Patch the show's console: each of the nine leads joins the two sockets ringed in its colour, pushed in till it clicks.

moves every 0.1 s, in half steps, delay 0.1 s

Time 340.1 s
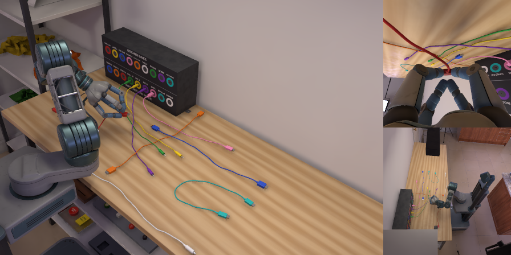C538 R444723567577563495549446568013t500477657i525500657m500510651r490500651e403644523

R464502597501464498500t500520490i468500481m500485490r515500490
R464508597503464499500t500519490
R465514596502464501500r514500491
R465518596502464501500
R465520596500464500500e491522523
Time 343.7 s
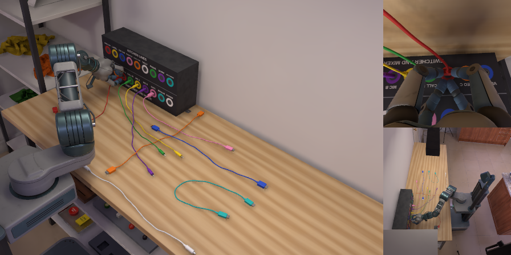C538 R428734651552561559479441578013t500477657i525500657m500510651r490500651e400661553

R506502506502500504500t500517491i470502483m500488492r512500492
R507502507500500500500t500520489i466501479m500484489r516500489
R506502509497500493500t500523487i462501475m500480486r520500486
R508502510498500496500t500526486i459501472m500477483r523500483
R511502509502500501500t500528483i456501467m500474479r526500479
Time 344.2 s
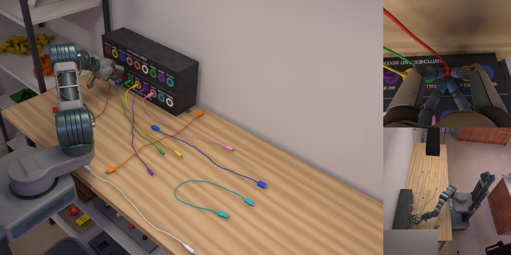C538 R428735652552562559479442579012t500478656i524500657m500509651r491500651e400661554

Rt500529482i454501465m500473477r528500477
R511502509i454501465
Ri454501465
Ri454501465
Ri454501465
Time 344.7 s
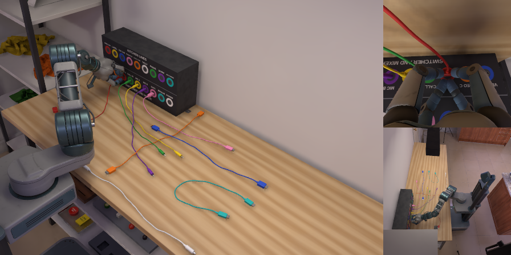C538 R428735652552562559479442579011t500478656i524500657m500508650r491500650e400661554

R507500504504500500500i454501465
R503500499505498503500i454501465
R504500498i454501465
Ri454502465
R503500502501500498500i454502465
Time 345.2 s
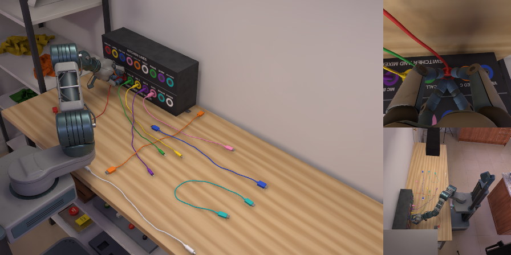C538 R429735652550562561479440578011t500479656i524500657m500508650r491500650e401661553

R502502504499500497500i454502465
R505502503i454502465
R505500503502500501500i454502465
R507500504i454502465
R506500506i454502464
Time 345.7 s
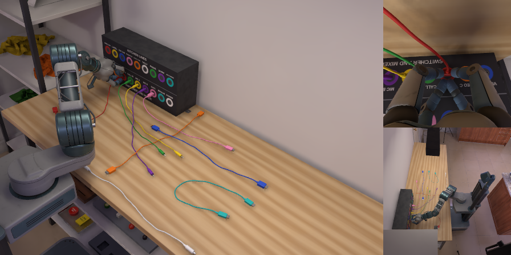C538 R428735652550561561479440577011t500478656i524500657m500508650r491500650e401661553

R507502507i454502464
R509502508i454502464
Rt500528483i454502464
Ri454502464
Ri454502464
Ri454502464
Ri454502464
R503500502i454502464
R500500500i454502464
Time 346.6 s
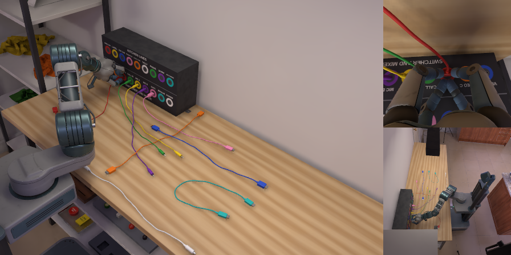C538 R429735652550562561479441578011t500478656i524500657m500508650r491500650e401661553

R500500500496500502500i454502464
R503500499493500507500i454502464
Ri454502464
Ri454502464
R503500502i454502464
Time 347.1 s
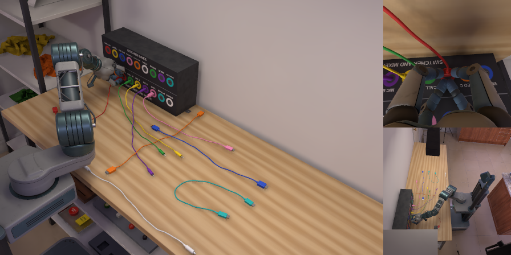C538 R428735652548565559481442579011t500479656i524500657m500508650r491500650e402660553

Rt501525486i457502468m500476481r524500481
R503500502t501528484i454502464m500473478r527500478
R505500503501500503500i454502464
R504500505500500500500i454502464e504508498
R504502505498500496500t501528483i454502463
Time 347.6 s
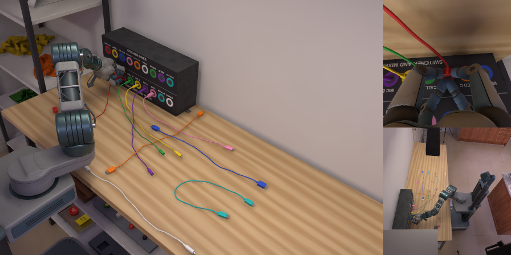C538 R429735652547565559481442579011t500478656i524500657m500508650r491500650e403660553

R506502506499500497500t501528483i454502463
R507500507502500501500i454502464
R509500508i454502464
R510502511i454502464
R510504511i454502464
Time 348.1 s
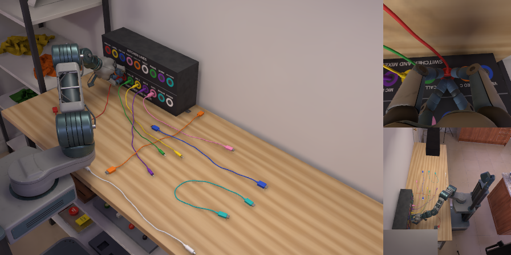C538 R429735652547566559481443580011t500478656i524500656m500508650r491500650e403661553

Ri454503464
Ri454503464
Rt501528484i454503464
Rt501528484i454503464
R506500506500500500500t501528484i454503464
R502500501t501528484i454503464
R499502497500500500500i454503463
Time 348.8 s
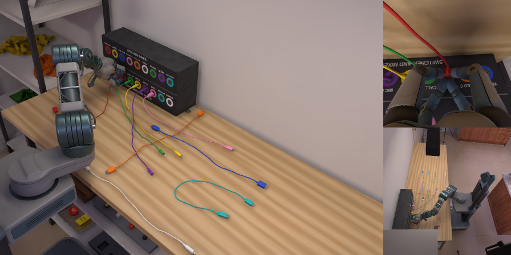C538 R429735652547566558481443580011t500478656i524500656m500508650r491500650e403661553

R497502493497500501500i454503463
Ri454503463
R499502497t501526485i456503466m500475480r525500480
R498500499t501521489i462503474m500482487r519500487
Rt501515493i469504481m500489493r512500493
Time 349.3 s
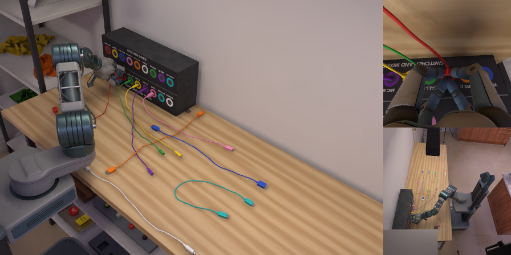C538 R428735651547567557481444581011t500478656i524500657m500508650r491500650e403660552

Rt501511496i474504486m500494497r506500497
Rt501512495i474504486r507500496
R500500500t501513494i475504486
Rt501514494i475504486m500492495
Rt501514494i475504486
R498500499505502496500t501514494i475504486
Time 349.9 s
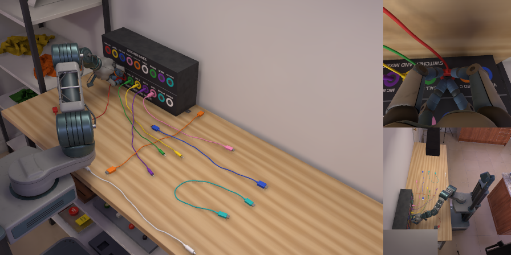C538 R428735651547567558481444581014t500476657i524500656m500510652r490500652e403660552

R498498499509502494500i475504486
R497498501i475503486
R502498501i475503486
R502500504i475503486
R502500504t501514494i475503487
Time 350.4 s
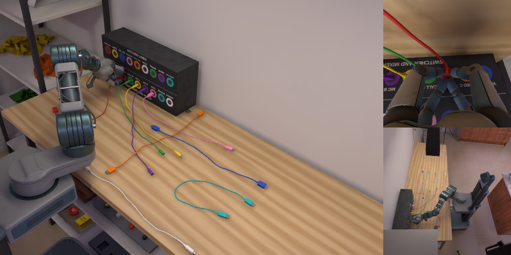C538 R428735651549563560480442579014t500476657i524500656m500510651r490500652e402661552

R502498504t501514494i475503487
R504498505t501514494i475503487
R504500505t501518492i471503483m500488492r512500492
R506500506t501521490i467503480m500484489r516500489
Rt501524487i463503475m500480485r520500485
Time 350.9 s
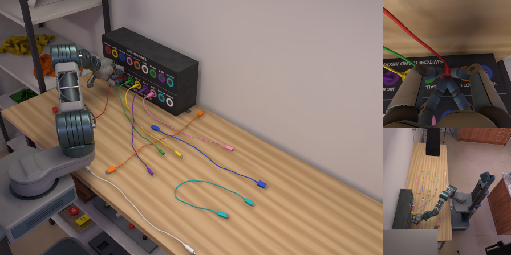C538 R428735652549564559480442579014t500476657i523500656m500510651r490500652e402661553

R506500506501502498500t501527485i460502471m500477482r523500482
Rt501529483i457502467m500474479r526500479
Rt501530482i455502465m500473477r528500477
Ri455502465
Ri456502465
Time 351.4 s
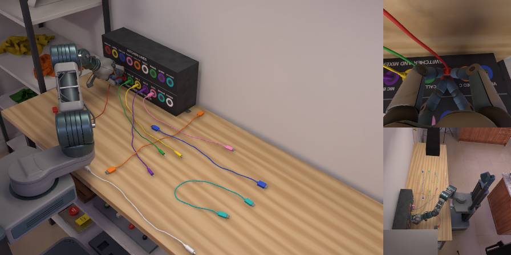C538 R428735652550564559480442579012t500477657i523500656m500508650r491500650e401661553

R505500503i456502465
R501500498i456502466
R497500493501500498500i456502466
R494500494498498487500i456502466
R492500498497496477500t500526486i461502473m500478484r522500484
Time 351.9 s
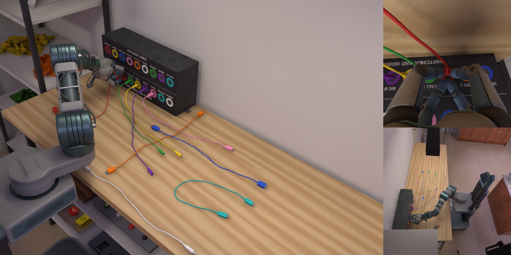C538 R428734651551563559480442579012t500477657i523500656m500508650r491500650e401661553

R493502500497498482500t500520490i467502480m500485490r515500490
Rt500515493i475502486m500492495r508500495
Rt500514494i476502487m500494496r507500496
R500498500i476502487
Ri476502488
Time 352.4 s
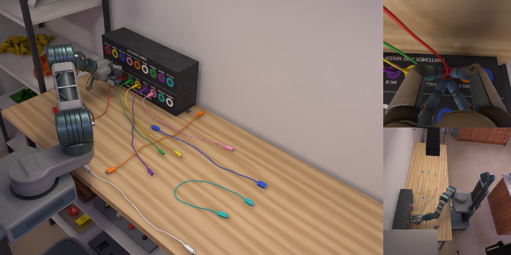C538 R427735651556559558473446580014t500476657i523500656m500510651r490500651e397663555

Ri476502487
Ri476502487
Ri476502487
Ri476502487
Ri476502487
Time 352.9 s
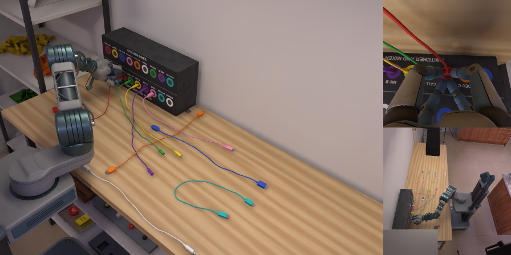C538 R427734651556559558473446580015t500476657i523500656m500510651r490500651e397663555

Ri476502487
Ri476501487
Ri476501487
Ri476501487
Ri476501487
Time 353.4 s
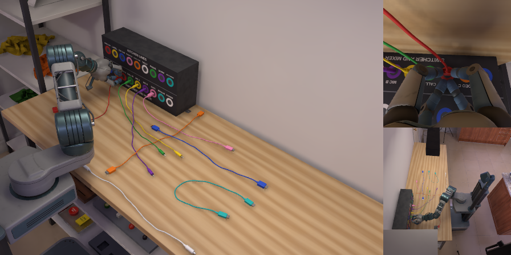C538 R427734651556559558473446580015t500476657i523500656m500510651r490500651e397663555

Ri476501487
hold
hold
hold
hold
hold
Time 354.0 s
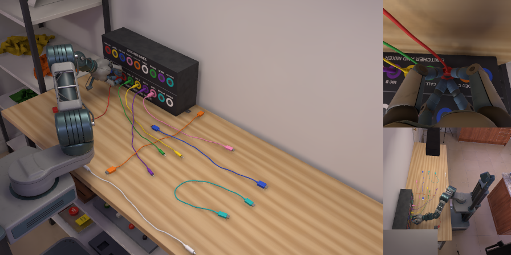C538 R427734651556559558473446580015t500476657i523500656m500510651r490500651e397663555

R500500500498502503500
R501500503498504508500
hold
R503500502
R503500502499500502500
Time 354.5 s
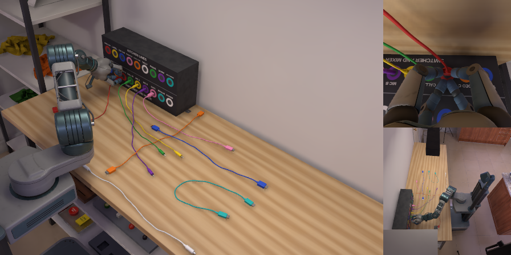C538 R427735651555561557476446581015t500476657i523500656m500510651r490500651e398662555

R503500502
R502500504
R502500504
R502498504
R505498503t500516493i477500488
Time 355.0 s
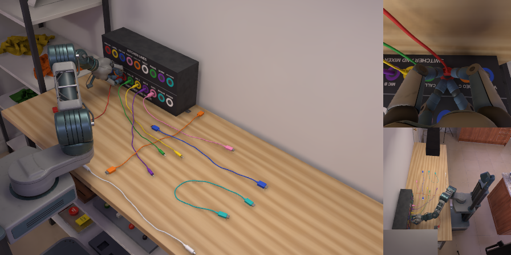C538 R428735652555562557477446581015t500476657i523500656m500510651r490500651e398663556

R505500503t500519491i472500485m500488493r512500493
Rt500522488i468500480m500484489r516500489
R505500503t500525486i464500477m500480486r520500486
Rt500527484i460500472m500477482r523500482
R505500503t500529483i457500468m500474479r527500479
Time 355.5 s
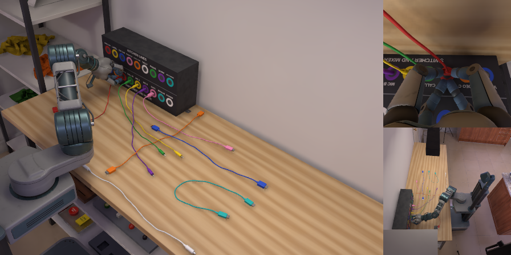C538 R428735652554562556477447581013t500477657i523500657m500509651r491500651e398663556

Rt500530482i455500466m500472477r528500477
Rm500473477
hold
hold
hold
hold
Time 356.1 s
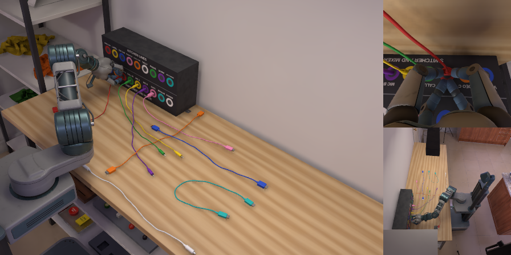C538 R428735652554562556477447581011t500478656i523500657m500508650r491500651e398663556

hold
hold
hold
hold
hold
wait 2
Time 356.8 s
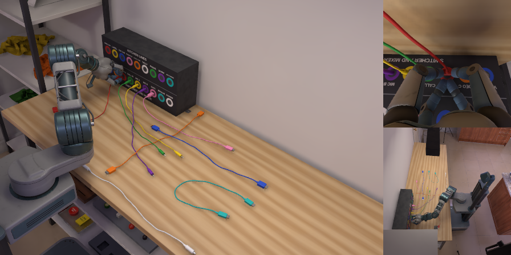C538 R428735652554562556477447581011t500478656i524500657m500508650r491500651e398663556

hold
hold
Ri454500464
R503500502t500531480i452500460m500470474r530500473
R499500495t500532480i451500459m500470473r531500473
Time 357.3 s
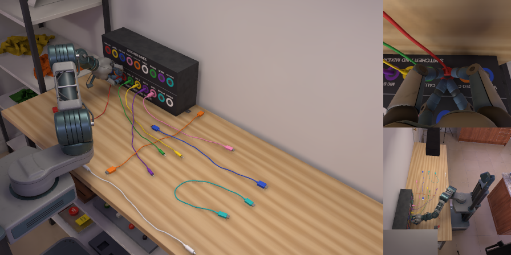C538 R428735652554562556477447581011t500478656i524500657m500508650r491500651e398663556

R496500491503502499500
R495500492504504500500t500530481i452500460m500471474r530500474
R496502495504506500500t500526486i457500469m500476481r524500481
Rt500521490i464500477m500483488r518500488
Rt500515493i471500483m500490493r511500493
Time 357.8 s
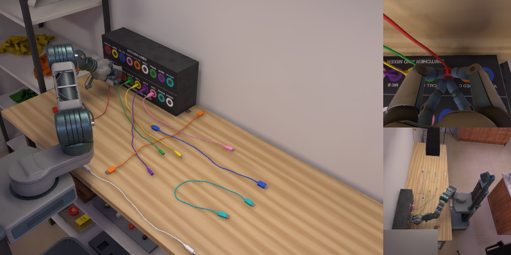C538 R427735651556561557479444580011t500478656i524500657m500508650r491500651e397663555

R500498500t500514494i473500485m500492495r509500495
hold
hold
hold
hold
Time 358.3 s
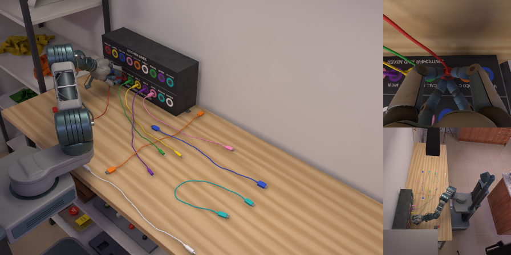C538 R427735651556560556479444580013t500477657i524500657m500509651r490500652e397663555

hold
Ri474500486m500492495r508500495
hold
hold
hold
hold
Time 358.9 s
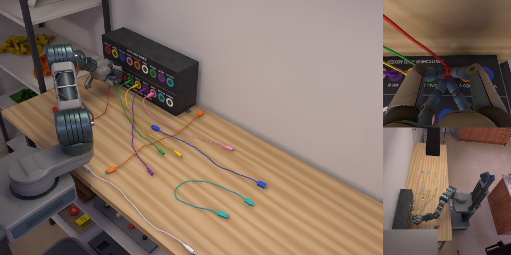C538 R427735651556560556479444580013t500477657i524500657m500509651r490500652e397663555

hold
hold
hold
hold
hold
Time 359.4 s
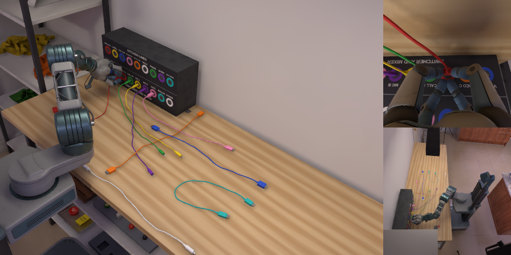C538 R427735651556560556479444580013t500477657i524500657m500509651r490500652e397663555

hold
hold
hold
hold
hold
hold
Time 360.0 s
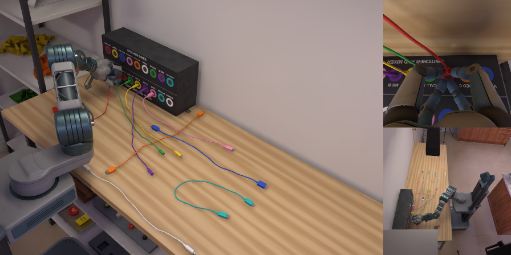C538 R427735651556560556479444580013t500477657i524500657m500509651r490500652e397663555

hold
hold
hold
hold
Rt500514494
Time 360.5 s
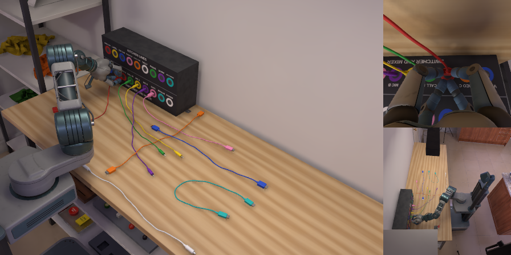C538 R427735651556560556479444580013t500477657i524500657m500509651r490500652e397663555

hold
hold
hold
hold
R503498499503502507500
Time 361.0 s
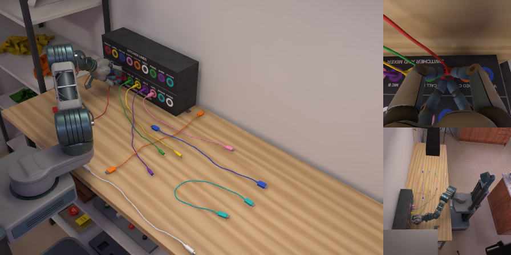C538 R427735651556560556479444580014t500477657i524500657m500509651r490500652e397663555

R505498499507504511500
hold
R503500499
R501500503
Ri475499486r508500495
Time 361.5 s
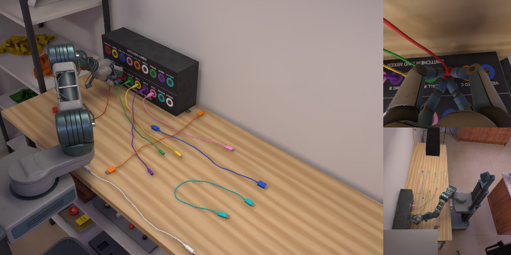C538 R428735651554561557483441579014t500477657i524500657m500509651r490500652e399662554

R502500504i475499486m500493496
R502500504i475499486
R502500504
R505500503
R504500505t500516493i472499484m500490494r510500493
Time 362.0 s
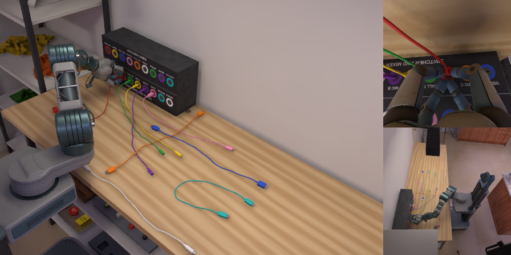C538 R428734651554561557483441579014t500477657i524500657m500510651r490500652e399662555

R506500506t500519490i468499480m500486490r515500490
Rt500522488i464499476m500482487r519500487
R506500506t500525486i460499472m500478483r522500483
Rt500529483i455499465m500473478r527500477
Rt500533479i451499459m500469473r531500472
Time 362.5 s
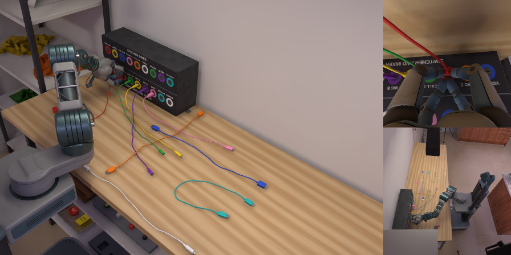C538 R428734652554562557483441579012t500477657i524500657m500509650r491500651e399662555

R506502506
hold
Rt500532480i451499458
hold
Ri452499459m500470474r530500473
R502500504507502488500t500531481i452499460m500471475r530500474
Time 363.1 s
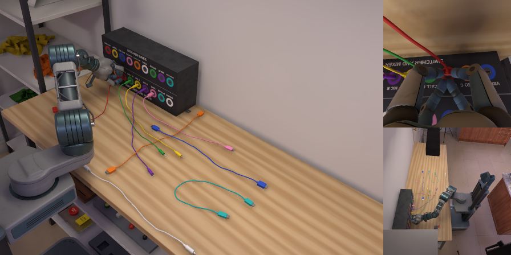C538 R428735652554562557484441579011t500478656i523500656m500508650r491500650e399662555

R501500503515502476500t500530482i453499462m500472476r529500476
R499502502519500472500
R500500500523500474500
R500498500526500476500i454499463m500473477r528500476
R500498500526502476500
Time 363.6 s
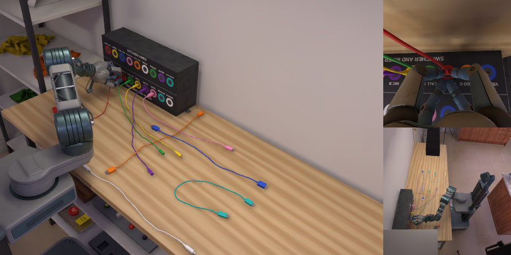C538 R428735651563545563474436572011t500478656i523500657m500508650r491500650e393668557

R506498506516500486500
R512496515504500498500t500529483m500473478r528500477
R517496518
R519498519e514514504
R521500520t500531481i456500467e513516506
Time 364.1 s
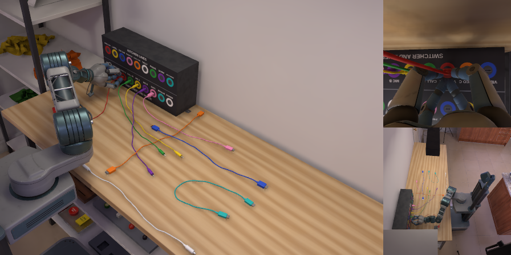C538 R428734652567534566468433567011t500478656i523500656m500508650r491500650e389673559

R522500521
R517502518
R519500519
hold
hold
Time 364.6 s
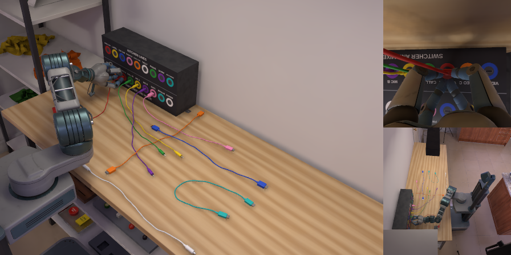C538 R429735653567534566468433567011t500478656i523500656m500508650r491500650e391674559

R515500514503498499500
R514500508500494500500
hold
hold
hold
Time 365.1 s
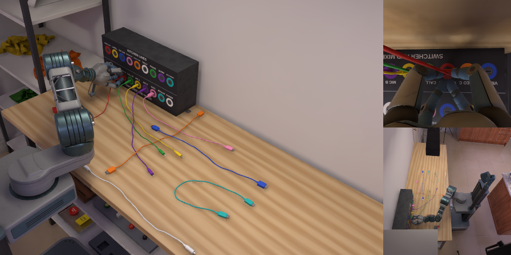C538 R429735653564536568467434567011t500478656i523500656m500508650r491500650e392672558

R509500505503500499500
R503500502
R500500500500500500500
R498500496
R498500496t500528483i458500470m500476481r525500480
R496500495t500523487i464500477m500482487r519500486
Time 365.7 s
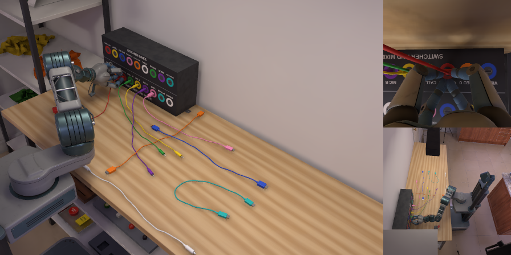C538 R429735653564536568467433567011t500478656i523500657m500508650r491500650e392671557

Rt500526485i461500474m500478484r522500483
Rt500529482i457500469m500475480r526500479
Rt500530481i455500466m500473477r528500477
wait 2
R498500496t500516492i475500486m500485490r515500490
R498500499t500499500i501500500m500500501r499500500
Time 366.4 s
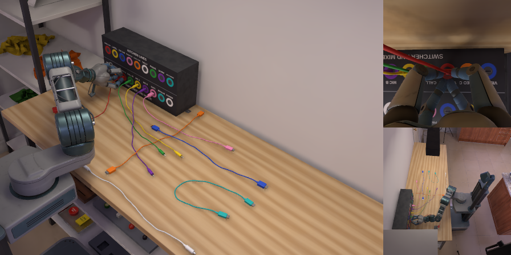C538 R429735652564535568466433566011t500478656i524500657m500508650r491500651e392672557

R500500500t500498500i502500500m500502500r498500500
R501500503t500497500i504500500m500504500r497500500
Rt500494500i506500500m500511502r490500502
Rt500492500i507500500m500515504r486500504
Rt500492500i505500500m500515504r486500504
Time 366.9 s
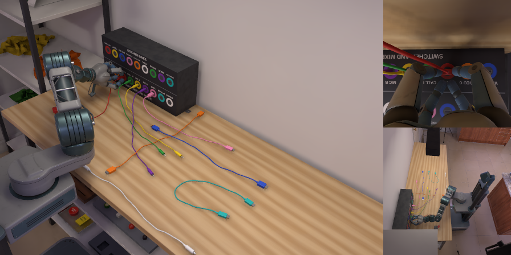C538 R429735653564536568467434567026t500471657i530500657m500517653r483500653e392672557

Rt500498500i501500500m500511503r490500503
Rm500507502r493500502
Rt500502501m500504502
Rm500504502
Rm500504502
R500498500m500505502r499500501
R496496495
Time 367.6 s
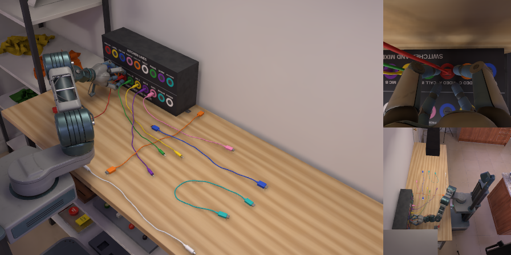C538 R429735653564536568466433567042t500468658i532500657m500529656r469500657e392672557

R493492489m500506502
R487486483494500506500m500503501
R483480478489500510500m500499500
R481472477482502515500
R481468474476502520500t500501500i499500501
